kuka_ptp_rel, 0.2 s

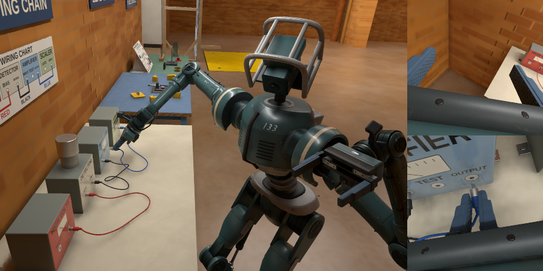R joints 10 106 -43 107 -133 32 76, 417 -590 63, 56 -34 -76, -51 -86 1, 11. L joints -8 62 79 142 -93 87 21, 315 393 404, 97 -6 -25, -8 -100 -5, 110. Torso joints 378. Base. Camera 817 704 755, -51 -75 -43, -84 55 5

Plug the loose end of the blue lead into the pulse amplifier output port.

R: PTP_REL {A1 -0.83, A2 -1.34, A3 2.06, A4 -1.74, A5 1.91, A6 0.62, A7 -2.81}
R: GRIP(0.0)
L: PTP_REL {A1 0.00, A2 -0.04, A3 0.01, A4 -0.02, A5 0.01, A6 0.01, A7 -0.05}
